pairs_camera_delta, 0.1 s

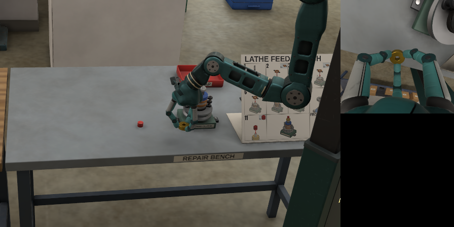R 46 36 1879, -9 84 53, 100 6 6, 28, tips 0 -23 152, 20 12 151, -18 10 151. Base. Camera 1087, 9 -84 -53

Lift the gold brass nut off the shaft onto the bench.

position x=-3 y=+32 z=+22 rotation rx=+0.1 ry=-0.8 rz=+0.2 grip=-15 thumb thumb_x=+0 thumb_y=+25 thumb_z=-13 index index_x=-31 index_y=-15 index_z=-20 middle middle_x=+30 middle_y=-17 middle_z=-20 | base forward=+0 left=+0 turn_left=+0.0
